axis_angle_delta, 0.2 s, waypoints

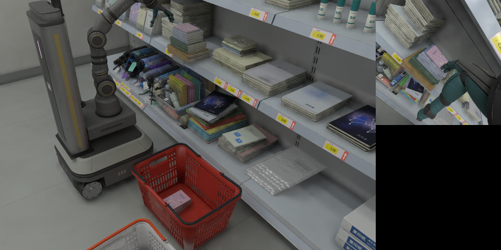R 380 -76 822, 2 -4 -100, 100 -1 2, 81, tips 13 -19 99, 18 98 99, 3 98 100. Base. Camera -526 -1581 1378, 48 68 -56, 81 -58 0

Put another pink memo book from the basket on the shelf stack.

position: -0.1 0.0 0.0; rotation: 0.40 -0.92 0.01 0.1; thumb: 0.0 0.0 0.0; index: 0.0 0.0 0.0; middle: 0.0 0.0 0.0
base: -4.1 -1.5 0.3
